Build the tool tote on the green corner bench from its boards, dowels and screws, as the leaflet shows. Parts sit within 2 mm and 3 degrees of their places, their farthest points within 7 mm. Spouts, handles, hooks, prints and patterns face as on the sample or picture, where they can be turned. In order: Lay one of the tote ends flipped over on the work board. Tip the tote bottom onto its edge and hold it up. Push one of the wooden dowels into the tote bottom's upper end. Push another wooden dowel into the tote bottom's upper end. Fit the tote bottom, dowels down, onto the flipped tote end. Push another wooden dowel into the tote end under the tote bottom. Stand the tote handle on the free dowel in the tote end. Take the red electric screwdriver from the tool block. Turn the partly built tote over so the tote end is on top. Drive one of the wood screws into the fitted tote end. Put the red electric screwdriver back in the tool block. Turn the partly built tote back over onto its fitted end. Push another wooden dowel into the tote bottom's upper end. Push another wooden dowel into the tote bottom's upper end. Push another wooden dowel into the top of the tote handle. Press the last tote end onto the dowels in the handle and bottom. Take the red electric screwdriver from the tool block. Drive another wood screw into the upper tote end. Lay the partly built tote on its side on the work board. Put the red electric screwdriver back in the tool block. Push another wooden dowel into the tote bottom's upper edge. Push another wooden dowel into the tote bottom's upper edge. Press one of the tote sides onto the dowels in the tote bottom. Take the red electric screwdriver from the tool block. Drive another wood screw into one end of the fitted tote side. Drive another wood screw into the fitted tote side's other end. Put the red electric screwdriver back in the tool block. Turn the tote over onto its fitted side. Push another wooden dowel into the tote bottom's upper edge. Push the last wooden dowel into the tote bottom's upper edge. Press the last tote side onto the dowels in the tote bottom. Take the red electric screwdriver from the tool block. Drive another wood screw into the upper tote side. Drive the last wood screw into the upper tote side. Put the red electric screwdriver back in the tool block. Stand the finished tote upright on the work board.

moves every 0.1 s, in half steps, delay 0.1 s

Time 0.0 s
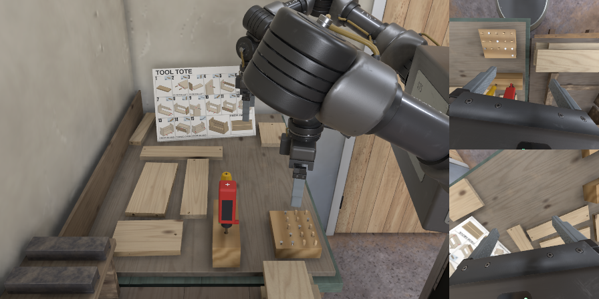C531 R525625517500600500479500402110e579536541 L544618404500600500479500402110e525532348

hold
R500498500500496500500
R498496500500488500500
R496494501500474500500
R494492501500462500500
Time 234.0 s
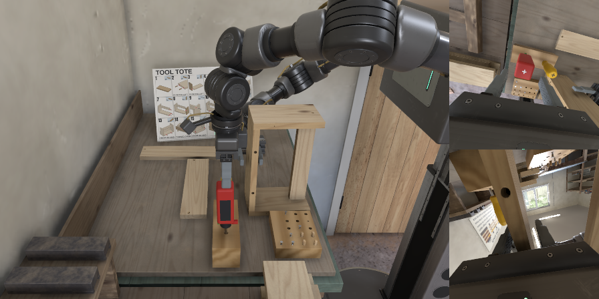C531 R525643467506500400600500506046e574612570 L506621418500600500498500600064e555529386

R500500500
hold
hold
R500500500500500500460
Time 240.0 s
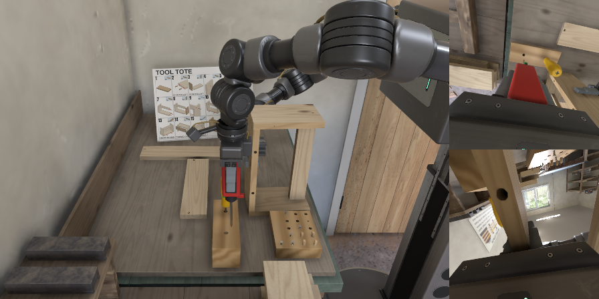C531 R525643466506500400600500506018e574613569 L510627419500600500505500600042e554534383

L596494528500512500500e515480468
L600494527500514500500e513484475
L603496528500514500500e510486481
L603496528500514500500e508488488
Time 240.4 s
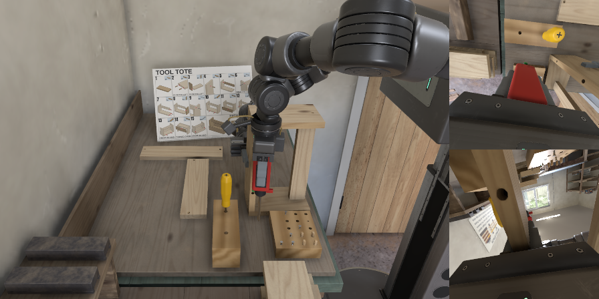C531 R525643466506500400600500506018e574613569 L530626424499600500513500599042e557531376

L601496529500514500500e504488499
L598498527500512500500e500492508
L587510523500510500500e495500513
L572524521500510500500e488514521
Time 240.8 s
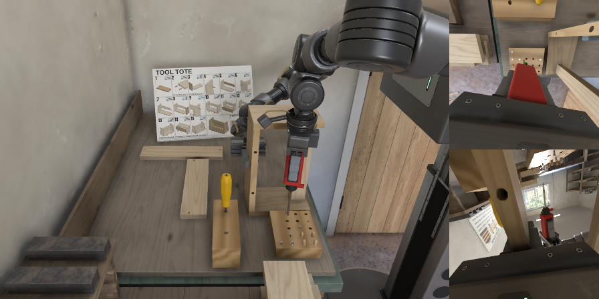C531 R525643466506500400600500506018e574613569 L550626430498600500522500598042e558529375

L544536513e487524515
L518534506e489530513
L504524501e493522506
Le498506500
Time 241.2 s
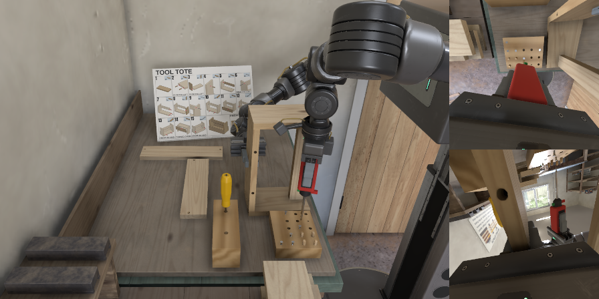C531 R525643466506500400600500506018e574613569 L558633432498600500525500597042e555533379

hold
hold
hold
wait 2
L502508500
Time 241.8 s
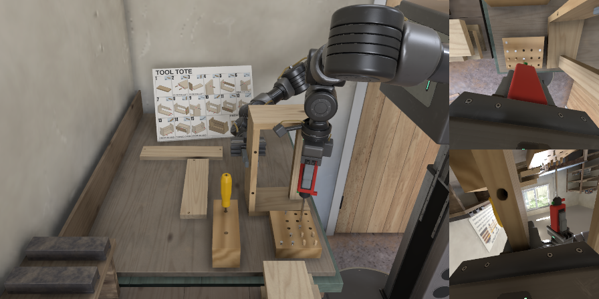C531 R525643466506500400600500506018e574613569 L557633432498600500525500597042e555534379

L504516499
L502520500502500500500
L500514500
L502512500
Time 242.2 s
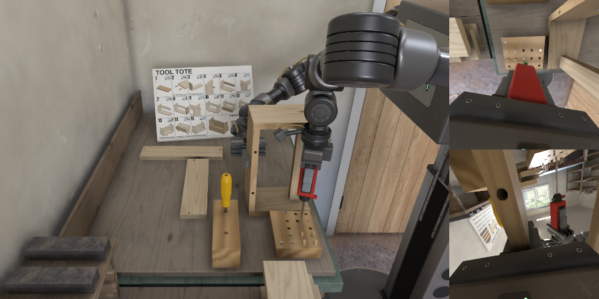C531 R525643466506500400600500506018e574613569 L558637432498600501525500597042e554537379

L502510500
hold
hold
hold
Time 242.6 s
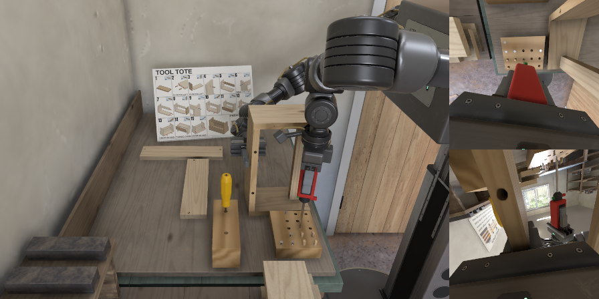C531 R525643466506500400600500506018e574613569 L558638432498600501525500597042e554538379

L500504500
hold
hold
hold
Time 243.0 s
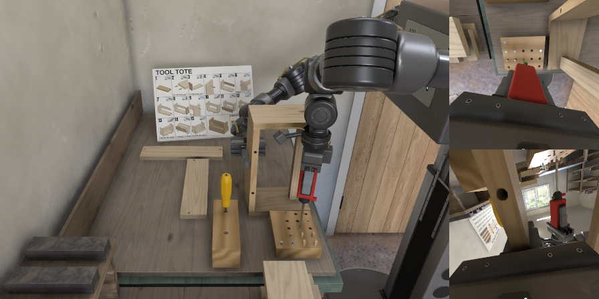C531 R525643466506500400600500506018e574613569 L558638432498600501525500597042e554538379

hold
hold
L502494500
L500484500
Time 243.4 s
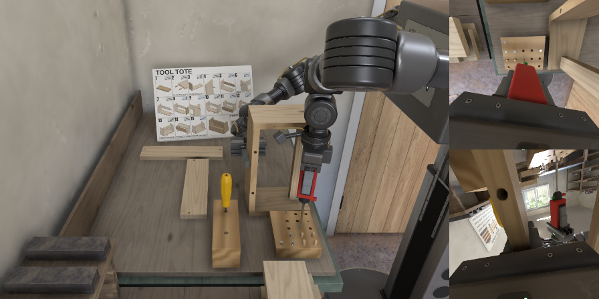C531 R525643466506500400600500506018e574613569 L558638432498600501525500597042e554538379

L500470500
L500458500
L502444500e515452501
L500430502e520436498
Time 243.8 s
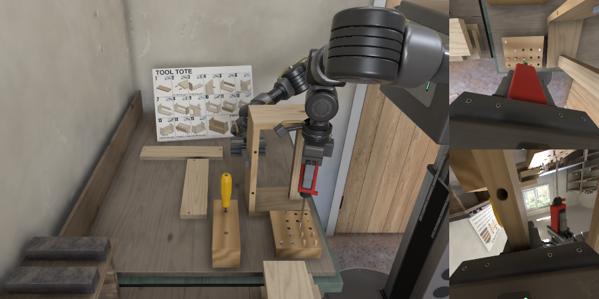C531 R525643466506500400600500506018e574613569 L558632432498600501525499597042e555535378

L500414510
L504404520
L506392525
L507388529
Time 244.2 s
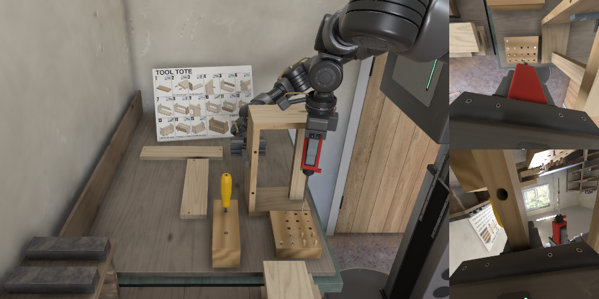C531 R525643466506500400600500506018e574613569 L558614434498600501525499597042e560521378

L505384532
L505386532e543420519
L505382532e548422520
L507384531e548428522
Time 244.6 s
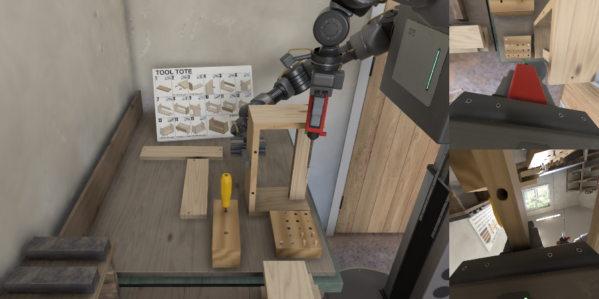C531 R525643466506500400600500506018e574613569 L559591441498600501525500597042e568505381

L507384531e550434524
L507386531e560426530
L507384533e570424538
L506388538e565432545
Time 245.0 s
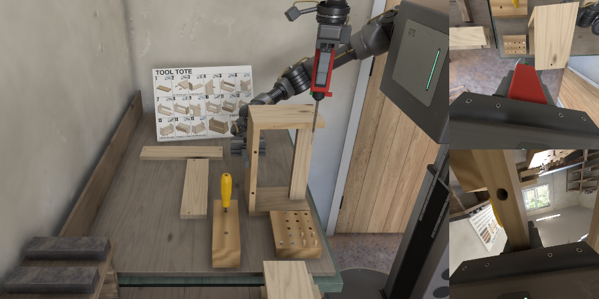C531 R525643466506500400600500506018e574613569 L561568447498600501525499597042e578491385

L511408557e549450563
L516432580e533464581
L520468598e512482592
L520498596e497498585
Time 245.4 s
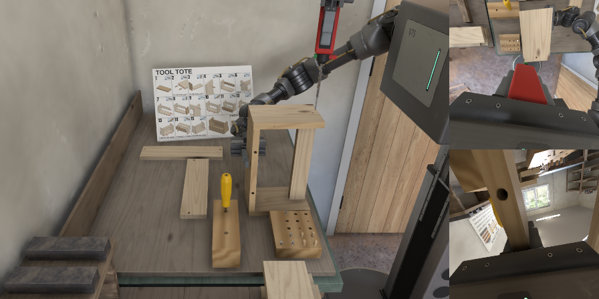C531 R525643466506500400600500506018e574613569 L563551460498600501525500597042e589479397

L513524567e484512557
L507534531e479516525
L501524506
L502508498
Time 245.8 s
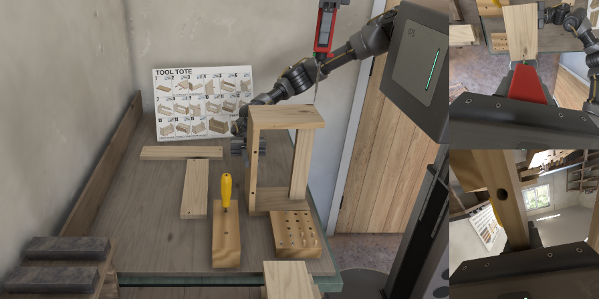C531 R525643466506500400600500506018e574613569 L566555472498600500525500597042e587481409

L502500498500500500500
hold
hold
hold
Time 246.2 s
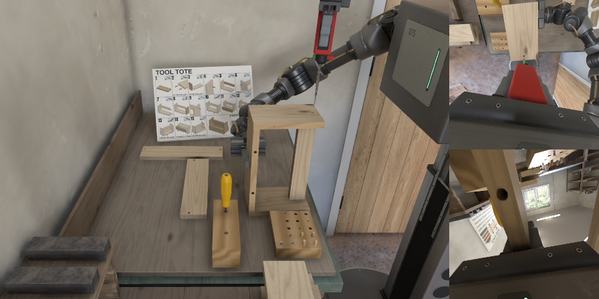C531 R525643466506500400600500506018e574613569 L566556472498600501525500597042e586481409

L500508500
L498518502
L498522502
L500518502
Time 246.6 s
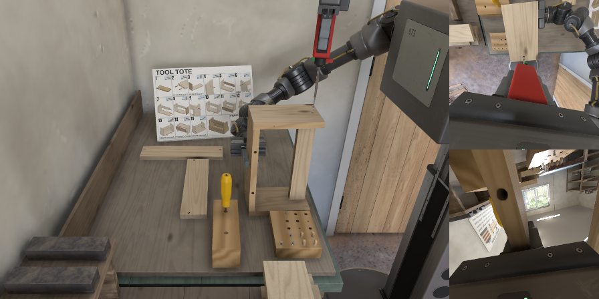C531 R525643466506500400600500506018e574613569 L566559472498600501525500597042e585482409

L500514500
L502512500
hold
hold
